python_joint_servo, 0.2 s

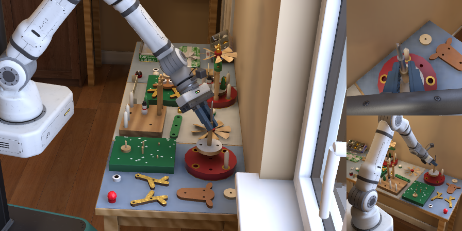R joints -9 32 110 -93 26 -59, 695 4 145, 64 -34 -69, -47 -88 1, 13. Torso joints 437. Camera 940 -1465 1052, -21 84 -51, 97 25 2
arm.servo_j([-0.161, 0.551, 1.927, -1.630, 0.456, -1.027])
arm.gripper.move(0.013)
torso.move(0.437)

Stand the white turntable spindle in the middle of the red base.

arm.servo_j([-0.152, 0.568, 1.910, -1.642, 0.451, -1.022])
arm.gripper.move(0.008)
